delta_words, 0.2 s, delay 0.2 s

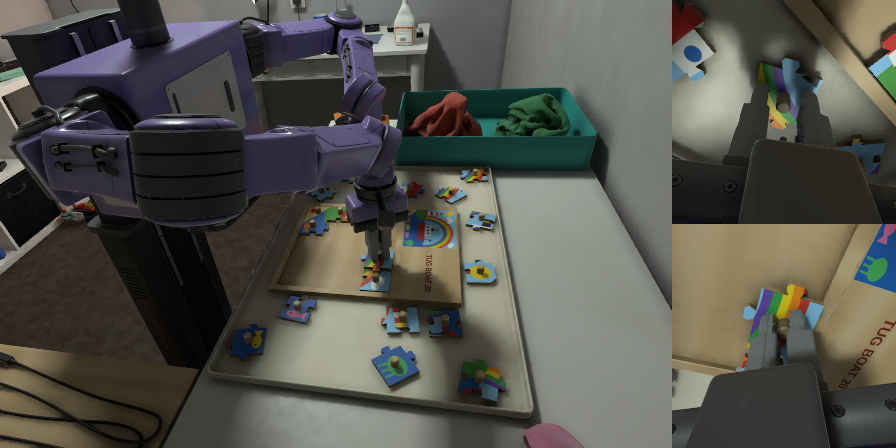R 29 496 589, 0 100 -1, 96 0 28, 11. L 25 505 832, 0 100 1, -93 0 -38, 26. Base. Camera 534, -6 58 81, 100 10 0

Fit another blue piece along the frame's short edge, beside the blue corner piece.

R down 8 tipaway 0 close 4 L down 5 tipnear 1 close 20 B500500500
